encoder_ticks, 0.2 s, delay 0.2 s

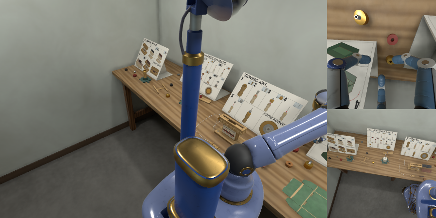R joints 32 59 52 75 -55 67 -34, 640 -64 899, 6 -11 -99, 50 86 -6, 54, tips 0 -35 136, 30 18 136, -30 18 136. Torso joints 534. Base. Camera -415 -207 1659, 46 65 -60, 80 -59 -3
2411,2719,2637,2903,1428,2812,1666,54,0,-35,136,30,18,136,-30,18,136,534,0,0,2048

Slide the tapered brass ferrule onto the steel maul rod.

2348,2765,2585,2827,1442,2806,1819,54,0,-35,136,30,18,136,-30,18,136,534,0,0,2048
